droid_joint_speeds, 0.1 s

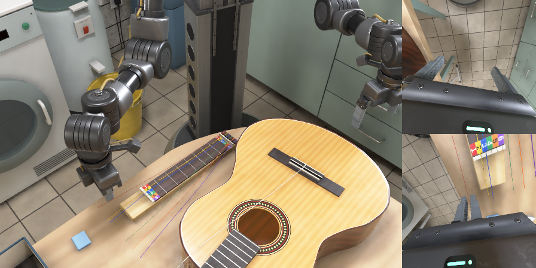R joints 15 10 43 84 -13 -103 47, 419 -551 798, 0 0 -100, 98 20 0, 9. L joints 17 -6 -9 92 -10 -110 19, 505 153 838, 0 0 -100, 0 100 0, 110. Torso joints 835. Base. Camera 1002 -568 1589, -62 28 -74, 41 91 -1

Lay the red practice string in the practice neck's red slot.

[-0.01, -0.01, 0.01, 0.00, 0.00, 0.01, 0.00, 0.92, -0.01, 0.00, 0.00, 0.02, 0.00, -0.01, 0.00, 0.00, 0.000, 0.000, 0.000, 0.00]
